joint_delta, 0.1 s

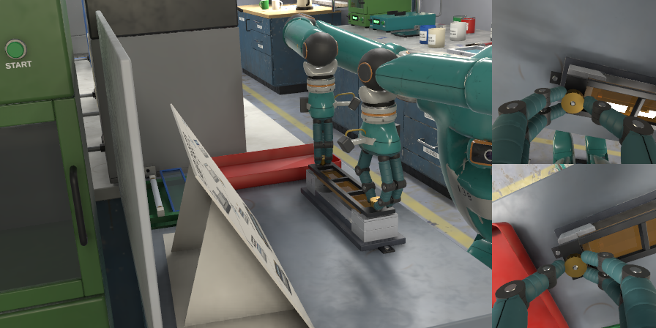R joints 127 105 -80 142 111 -87 11, 336 -276 909, 0 0 -100, 60 80 0, 19, tips 0 -18 145, 12 17 145, -12 18 146. L joints 130 42 -76 105 -75 90 -8, 426 -20 908, 0 0 -100, -16 -99 0, 18, tips 0 18 145, 12 -17 146, -12 -17 146. Torso joints 350. Base. Camera 1182 712 1334, -52 -79 -32, -83 56 -6

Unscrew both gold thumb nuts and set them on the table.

R516499482496500500191485t500516494i500491497m500490497 L519506477501513482789485t500488495i500508497m500507497 B500500500
